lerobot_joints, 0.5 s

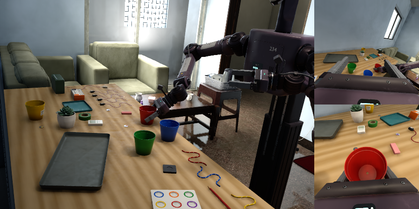R joints 41 68 -78 110 0 -57 -82, 545 -330 36, 74 -27 -62, -34 -94 0, 79. L joints -2 18 25 144 -71 -7 -109, 434 112 351, 65 -75 -7, -74 -65 15, 110. Torso joints 774. Base. Camera 1270 893 607, -51 -79 -33, -85 51 9
{"right_j1.pos": 40.6, "right_j2.pos": 68.3, "right_j3.pos": -78.4, "right_j4.pos": 110.3, "right_j5.pos": 0.4, "right_j6.pos": -57.4, "right_j7.pos": -82.3, "right_grip.pos": 72, "left_j1.pos": -1.8, "left_j2.pos": 18.2, "left_j3.pos": 25.0, "left_j4.pos": 144.2, "left_j5.pos": -71.3, "left_j6.pos": -6.9, "left_j7.pos": -109.2, "left_grip.pos": 100, "t1.pos": 773.6, "forward.pos": 0.0, "left.pos": 0.0, "turn_left.pos": 0.0}

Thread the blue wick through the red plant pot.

{"right_j1.pos": 40.4, "right_j2.pos": 70.2, "right_j3.pos": -73.6, "right_j4.pos": 112.7, "right_j5.pos": -9.0, "right_j6.pos": -56.7, "right_j7.pos": -75.8, "right_grip.pos": 69, "left_j1.pos": -2.8, "left_j2.pos": 20.3, "left_j3.pos": 24.5, "left_j4.pos": 142.9, "left_j5.pos": -69.8, "left_j6.pos": -6.3, "left_j7.pos": -110.3, "left_grip.pos": 93, "t1.pos": 773.5, "forward.pos": 0.0, "left.pos": 0.1, "turn_left.pos": 0.0}
